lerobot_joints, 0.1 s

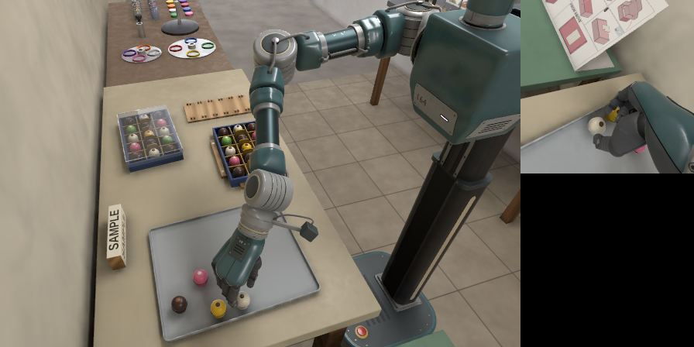R joints 85 6 -110 78 -125 41 -123, 582 176 904, 1 2 -100, 79 61 2, 22, tips 15 21 125, 15 73 126, 6 43 74, -10 41 66, -22 39 59. Torso joints 751. Base. Camera 653 523 1559, -22 -70 -68, -96 29 0
{"j1.pos": 85.0, "j2.pos": 6.0, "j3.pos": -110.4, "j4.pos": 78.5, "j5.pos": -124.5, "j6.pos": 41.0, "j7.pos": -123.3, "grip.pos": 23, "thumb_x.pos": 15.4, "thumb_y.pos": 21.0, "thumb_z.pos": 124.7, "index_x.pos": 15.4, "index_y.pos": 72.8, "index_z.pos": 125.9, "middle_x.pos": 6.1, "middle_y.pos": 43.0, "middle_z.pos": 73.7, "ring_x.pos": -9.8, "ring_y.pos": 40.6, "ring_z.pos": 65.6, "little_x.pos": -21.7, "little_y.pos": 39.4, "little_z.pos": 59.1, "t1.pos": 750.9, "forward.pos": 0.0, "left.pos": 0.0, "turn_left.pos": 0.0}

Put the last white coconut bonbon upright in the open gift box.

{"j1.pos": 83.7, "j2.pos": 5.7, "j3.pos": -110.8, "j4.pos": 77.3, "j5.pos": -126.6, "j6.pos": 39.8, "j7.pos": -122.6, "grip.pos": 23, "thumb_x.pos": 15.3, "thumb_y.pos": 20.7, "thumb_z.pos": 124.8, "index_x.pos": 15.4, "index_y.pos": 71.8, "index_z.pos": 125.4, "middle_x.pos": 6.1, "middle_y.pos": 43.2, "middle_z.pos": 74.0, "ring_x.pos": -9.8, "ring_y.pos": 40.7, "ring_z.pos": 65.3, "little_x.pos": -21.4, "little_y.pos": 39.7, "little_z.pos": 58.9, "t1.pos": 750.9, "forward.pos": 0.0, "left.pos": -0.1, "turn_left.pos": 0.0}
